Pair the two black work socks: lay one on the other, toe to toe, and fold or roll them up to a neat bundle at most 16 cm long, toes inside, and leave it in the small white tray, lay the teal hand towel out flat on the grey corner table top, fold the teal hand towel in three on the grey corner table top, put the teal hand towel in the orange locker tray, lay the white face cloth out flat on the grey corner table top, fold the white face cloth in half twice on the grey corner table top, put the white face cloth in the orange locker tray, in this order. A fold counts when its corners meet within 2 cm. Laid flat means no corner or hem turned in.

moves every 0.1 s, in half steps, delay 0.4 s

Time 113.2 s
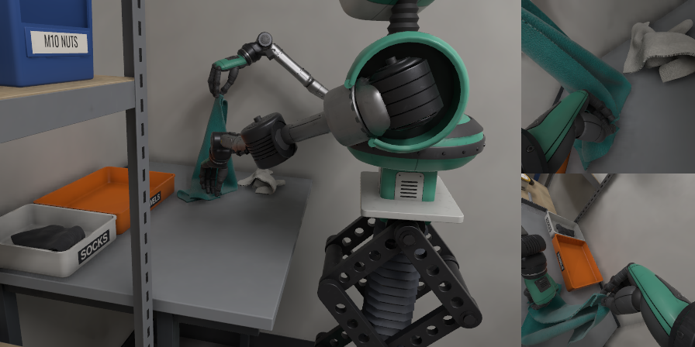C517 R470539591473596501415476453000t513538625i522552626m501552627r487547622l473549609e570546596 L473614568492600504522506403000t514462625i521445626m504448626r487453622l472451609e507548464

Lm503511494
hold
hold
hold
hold
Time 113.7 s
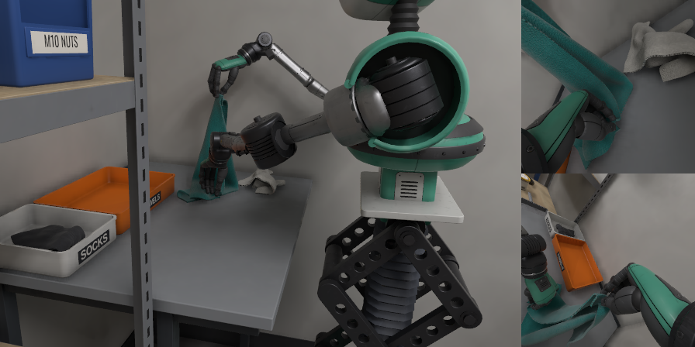C517 R470539591472596501415476453000t513538625i522552626m501552627r487547622l473549609e570546596 L473614567492600504522506403000t515460625i523445626m503450625r487454622l472451609e507548464

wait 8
R498500498 L498490490
R498498494 L499466482
R500496492 L497446478e462482458
R500494490 L501438478e460466462
R503494488 L501438474500500500500e462464462
